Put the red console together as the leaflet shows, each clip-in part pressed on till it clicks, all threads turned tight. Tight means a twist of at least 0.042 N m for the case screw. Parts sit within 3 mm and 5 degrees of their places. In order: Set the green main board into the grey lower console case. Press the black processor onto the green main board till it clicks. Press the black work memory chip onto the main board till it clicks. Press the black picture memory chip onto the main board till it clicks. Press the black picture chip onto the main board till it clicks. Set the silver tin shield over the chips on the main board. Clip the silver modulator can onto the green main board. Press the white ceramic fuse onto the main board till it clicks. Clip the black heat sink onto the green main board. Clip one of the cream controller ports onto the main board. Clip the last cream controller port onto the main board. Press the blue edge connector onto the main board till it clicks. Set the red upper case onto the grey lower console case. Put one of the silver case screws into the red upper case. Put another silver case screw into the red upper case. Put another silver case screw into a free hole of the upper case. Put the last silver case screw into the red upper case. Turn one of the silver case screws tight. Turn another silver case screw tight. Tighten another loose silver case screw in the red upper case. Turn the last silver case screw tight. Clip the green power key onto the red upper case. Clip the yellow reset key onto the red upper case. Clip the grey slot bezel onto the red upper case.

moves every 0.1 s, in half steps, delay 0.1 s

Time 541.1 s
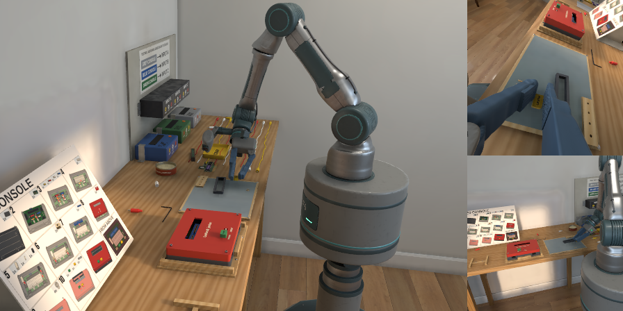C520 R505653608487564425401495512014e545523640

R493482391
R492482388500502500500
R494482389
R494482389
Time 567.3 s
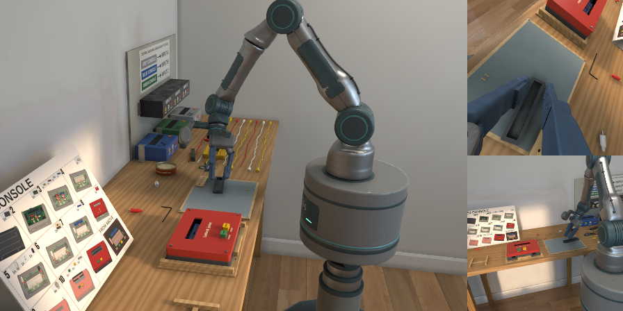C520 R489652603497581442402488488028e543521627

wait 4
R503496499500500500510
R502484505500506500500
R500472513500512500500
R501464518502518501500
R502466521500520500500
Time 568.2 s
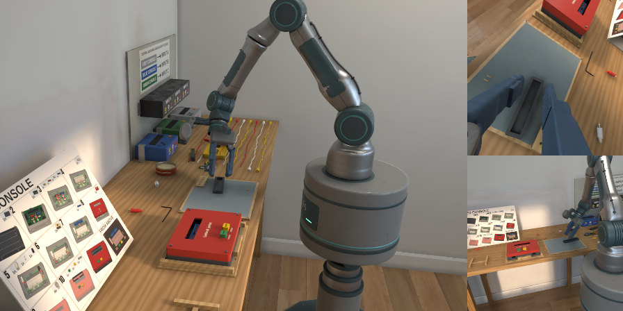C520 R489648605493581442401488496038e547517627

R501480516500516500500
R499496511500510500500
hold
hold
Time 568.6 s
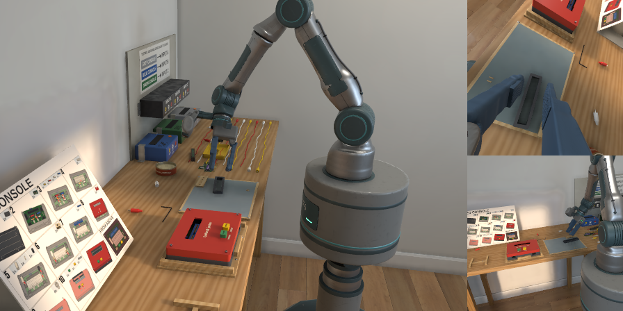C520 R488646608488581443401488504038e550516628

R503498499
hold
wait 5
R503516499500502500500
R503534499
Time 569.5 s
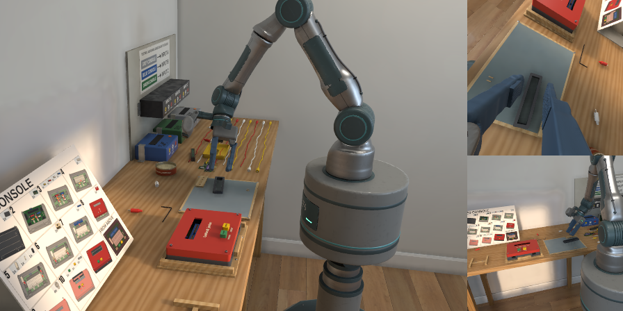C520 R489647608488581443401488504038e549516628

R503548499
R503550499502500501500
R503540499
R503526497
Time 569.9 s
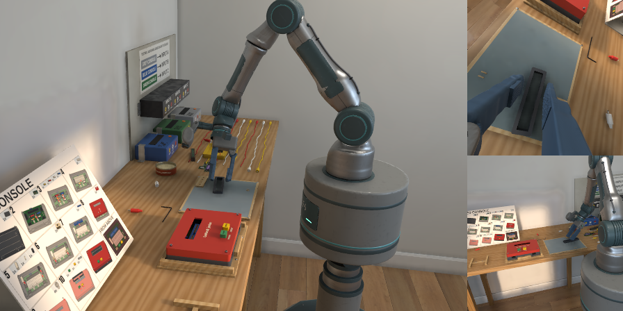C520 R489657608488581443401488504038e542522630

hold
R503502497
hold
hold
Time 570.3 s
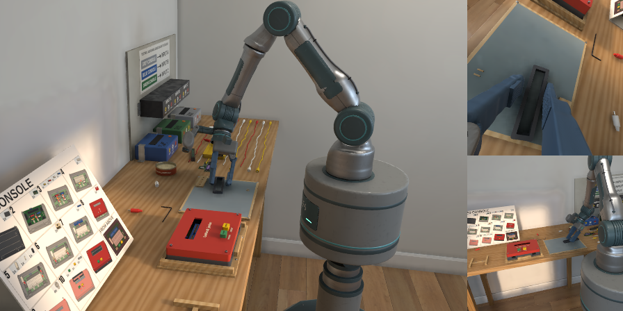C520 R489659608487581443401488504038e541523630

R503496499500500500490
hold
hold
hold
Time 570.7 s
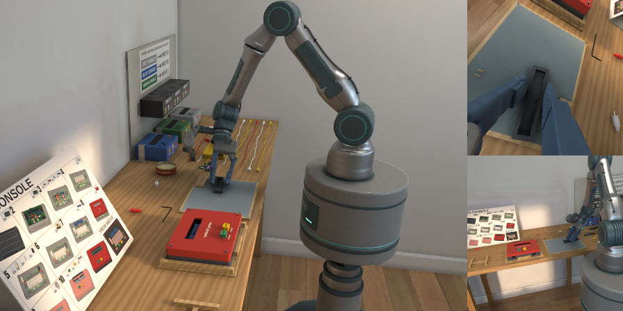C520 R489659608487581443401488505030e541522630

R500500500
hold
hold
hold
R503490499
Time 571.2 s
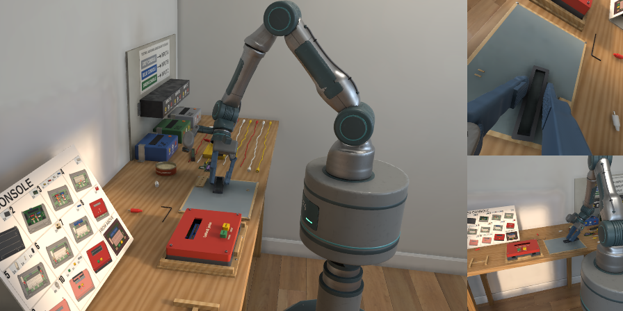C520 R489659608488581443401488505030e541523630

R502480496500498500500
R502472490500490500500
R503470479500482500500
R503476475499478502500
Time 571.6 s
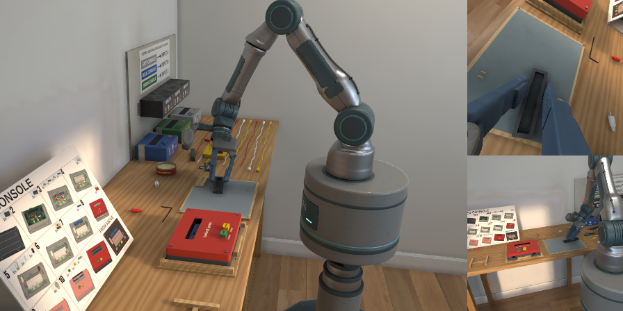C520 R489655607491581443401488500028e543521628

R501488483
R501496494500494500500
hold
hold
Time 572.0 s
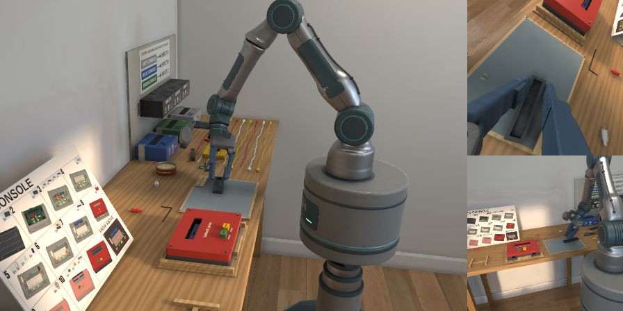C520 R489653604495581442401488491028e543520627

hold
hold
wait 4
R501494503509502500510
R501492507520504500500
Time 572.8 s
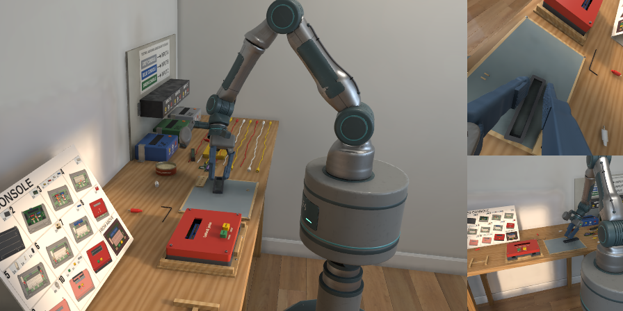C520 R489653605495583444401488492028e544520627

R502490510528506502500
R504488515535508501500
R502486519538508500500
R501486516539508501500
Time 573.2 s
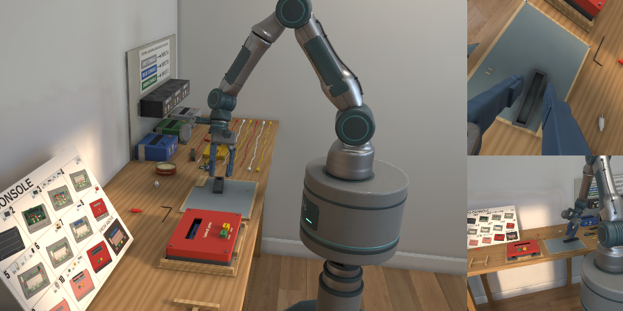C520 R489651608492593464401490494038e551514620

R499486517539510502500
R501486518539510502500
R502486519539508501500
R501486516539508501500
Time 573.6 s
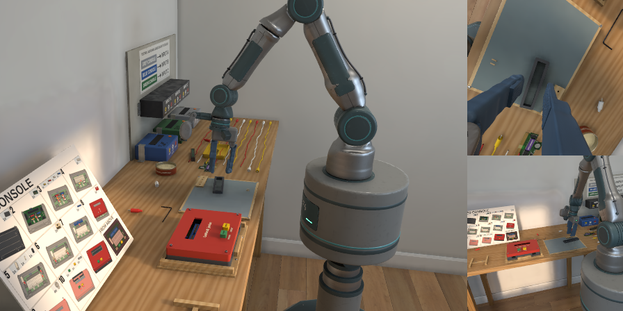C520 R489648612490599492401490498038e556510613

R501486516539508501500
R501488518538510500500
R501490518538510500500
R502492519535508501500
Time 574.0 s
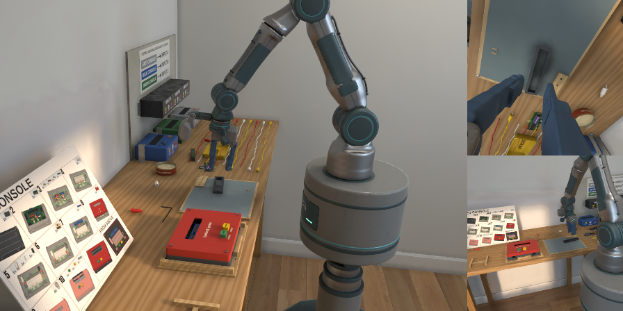C520 R489646615490598519401489502038e557510607

R502498514528506502500
R502504510520504500500
R502506505511502501500
hold
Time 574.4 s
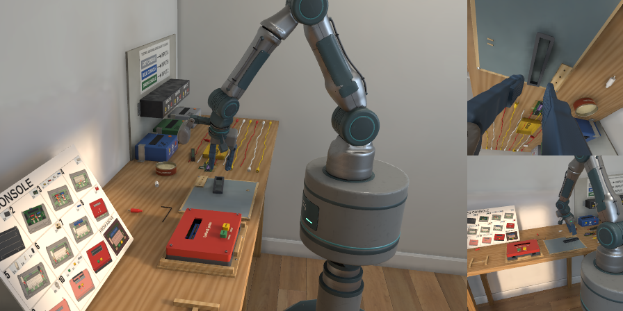C520 R488647617490593534401488503038e554512603

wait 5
R502498501
hold
hold
hold
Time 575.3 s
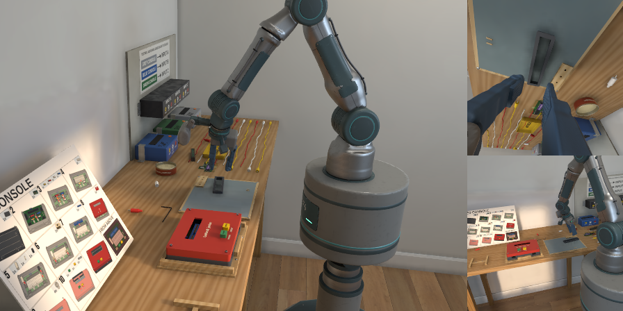C520 R489647618490593534401488503038e554512603

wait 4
R503516499
R503534499500502500500
R503548499
R500550500
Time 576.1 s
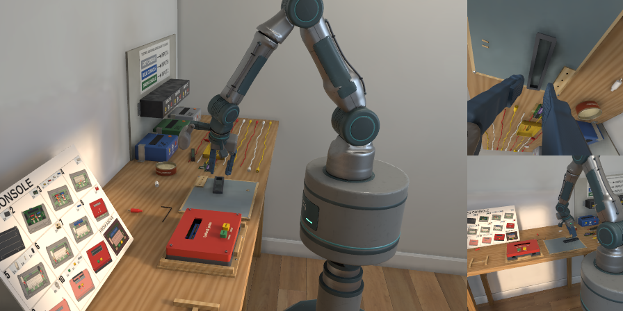C520 R488653617490593535401488504038e549515602

R503542499
R503526499
R504510500
hold
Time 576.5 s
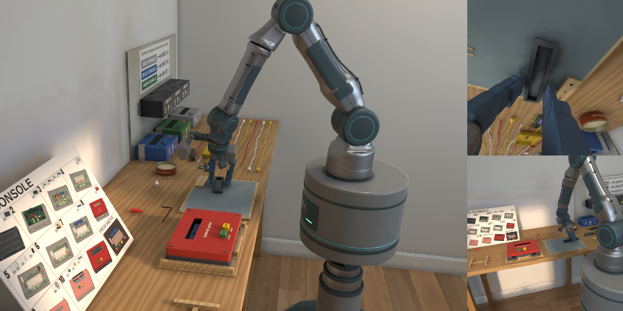C520 R489660618490593535401488504038e544518602

hold
R502498501
R502498501500500500490
hold
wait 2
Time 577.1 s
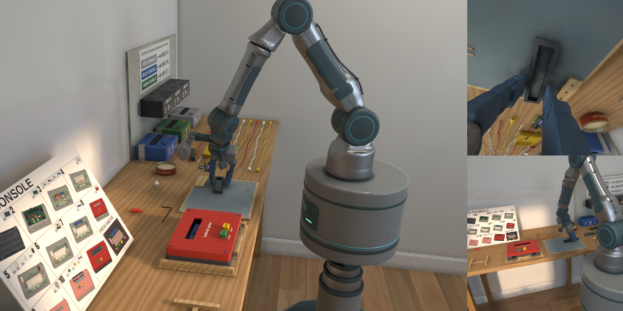C520 R489660618490593535401488504032e544518602

R503498499
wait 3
R502488501
R501476498
R501460489
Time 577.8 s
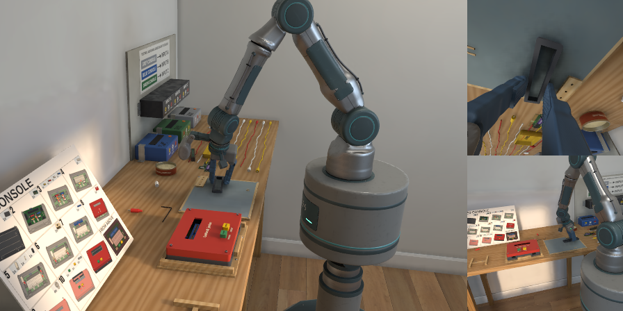C520 R489658617490593534401488504032e546517602

R498448475
R492448446500502500500
R486456416500504500500
R484470398501504498500
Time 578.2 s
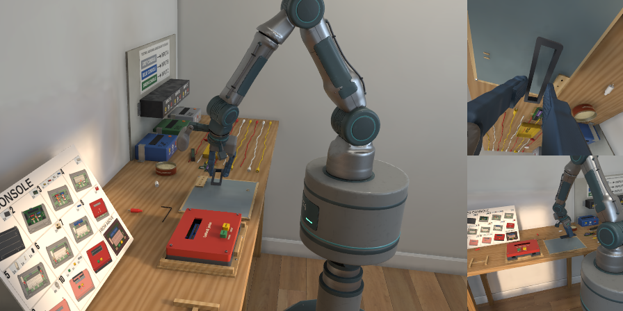C520 R487648607490593535401488505032e552514598

R482480390500504500500
R482484390500504500500
R484484391498504499500
R482486390497504501500
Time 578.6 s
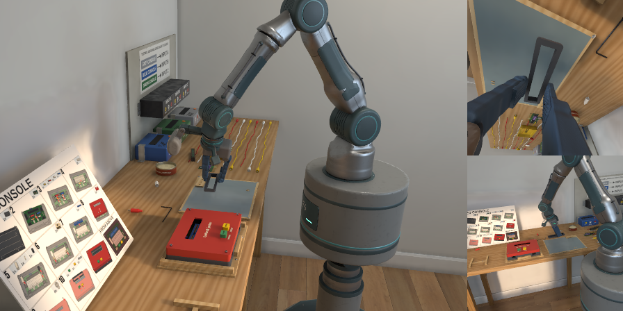C520 R484645583492593536401488508032e551516587

R482486390497504501500
R482486390498504499500
R482486392498504499500
R482486392499504502500
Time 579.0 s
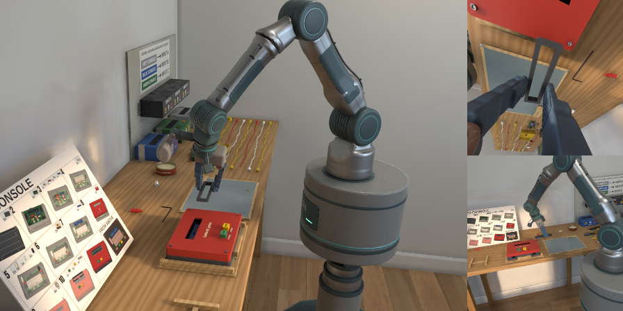C520 R480642560493593535401489511032e549522576

R482484392499504502500
R483486393497504501500
R482490397498504499500
R485502409498504499500
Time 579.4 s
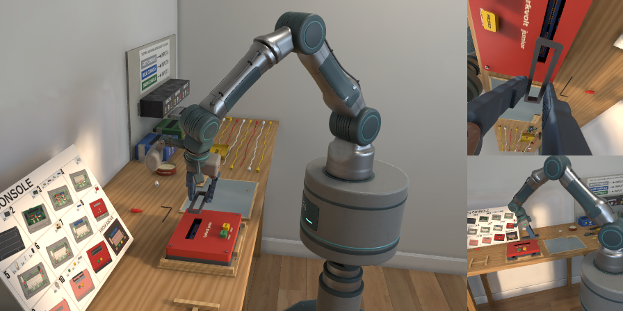C520 R477640536494593535402488514032e546530565

R487516428
R493530457499502502500
R498534481
R500524496
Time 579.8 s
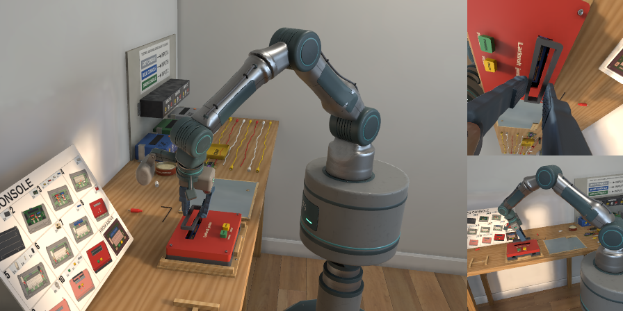C520 R475645525495593536402488516032e542538557

hold
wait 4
R501496503
R502496505
hold
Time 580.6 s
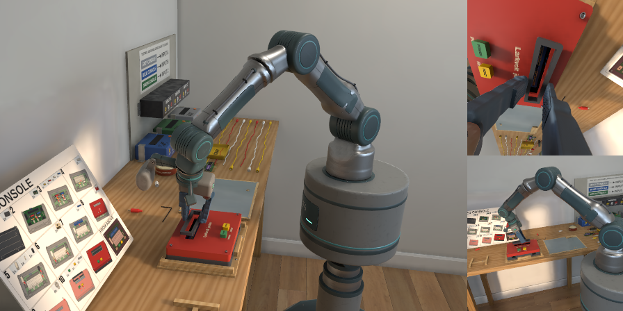C520 R475647525494593535402488516032e542539557

R501496503
hold
hold
hold
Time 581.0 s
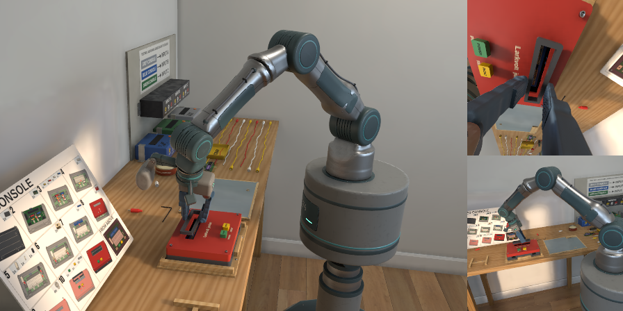C520 R475647525494593535402488516032e542539557

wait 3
R508506502
R513512501499498502500
R510512502
R504506502500498500500
R501504503
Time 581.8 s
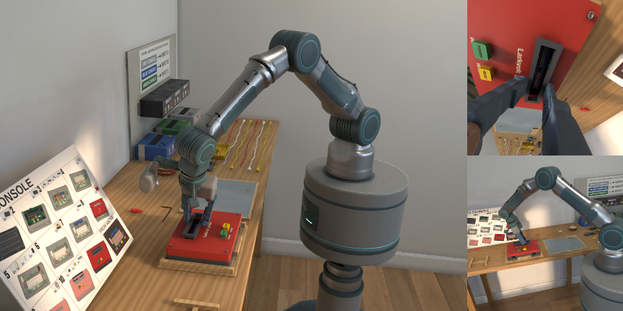C520 R476649525493593535402487515032e542539557

R501504503500500500492
R503508503
R503510503
R502518505
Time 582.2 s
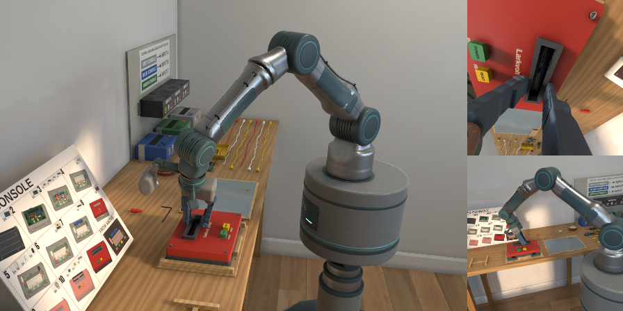C520 R476650525494593535402488515031e542539556

R501524507
R501524507
hold
R504524506
